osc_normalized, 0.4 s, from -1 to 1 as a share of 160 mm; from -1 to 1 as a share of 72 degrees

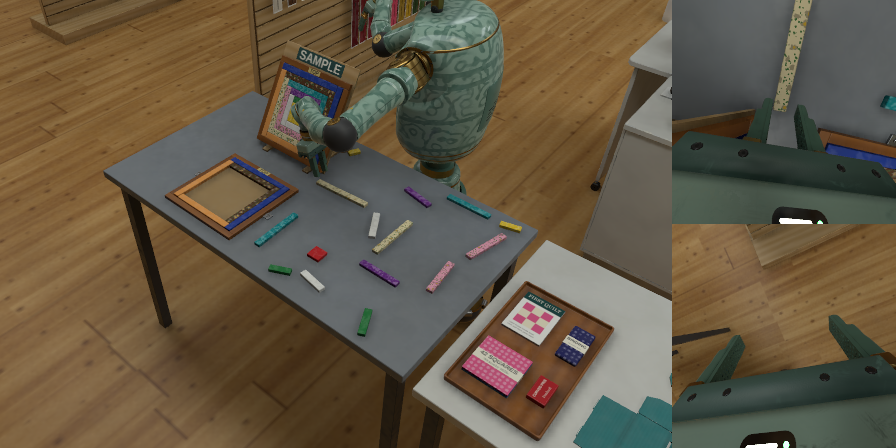R 492 -516 154, 33 -19 -93, -43 -90 3, 110. L 288 369 59, -25 6 -97, 21 98 0, 29. Base. Camera -471 1832 1313, 32 -67 -67, -90 -43 0

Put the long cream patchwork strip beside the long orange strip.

[0.000, 0.000, 0.000, 0.000, 0.000, 0.000, -1.00, -0.003, 0.000, -0.032, 0.000, 0.003, 0.000, 0.47, 0.000, 0.000, 0.000]
